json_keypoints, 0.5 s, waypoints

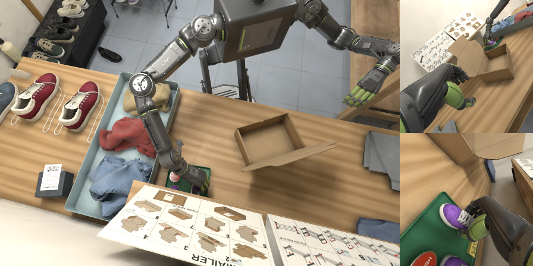R 551 -403 59, 32 -13 -94, 41 91 1, 36, tips 15 20 124, 21 72 125, 4 70 125, -13 69 121, -28 68 109. L 423 306 233, 20 -35 -91, -45 79 -41, 49, tips 15 -15 124, 21 -79 125, 4 -79 125, -12 -80 121, -27 -81 109. Base. Camera 685 -418 1078, -33 9 -94, 29 96 -1
{"right": {"points": [511.7, -387.3, 171.8, 538.9, -428.9, 59.0, 562.2, -377.8, 59.8], "thumb": [15.4, 20.1, 124.2], "index": [21.3, 72.2, 125.2], "middle": [3.7, 70.5, 125.0], "ring": [-12.6, 69.3, 120.9], "little": [-27.7, 68.4, 109.5]}, "left": {"points": [398.1, 348.8, 342.3, 406.8, 333.7, 218.6, 438.3, 278.8, 247.0], "thumb": [15.5, -14.7, 124.4], "index": [21.1, -79.2, 125.2], "middle": [4.2, -79.0, 125.0], "ring": [-12.5, -79.5, 121.5], "little": [-27.3, -81.5, 108.9]}, "base": [0.0, 0.0, 0.000]}

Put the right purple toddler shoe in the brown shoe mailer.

{"right": {"points": [489.4, -356.1, 246.0, 521.0, -390.0, 133.4, 536.9, -351.5, 133.9], "thumb": [15.6, 33.0, 121.6], "index": [20.2, 64.0, 123.5], "middle": [3.8, 66.9, 124.1], "ring": [-12.5, 69.1, 121.2], "little": [-27.6, 68.2, 109.5]}, "left": {"points": [398.1, 349.0, 342.1, 406.8, 333.9, 218.4, 438.3, 279.0, 246.7], "thumb": [15.5, -14.8, 124.4], "index": [21.3, -78.9, 125.2], "middle": [4.3, -78.9, 124.8], "ring": [-12.5, -79.9, 121.5], "little": [-27.1, -80.7, 109.1]}}
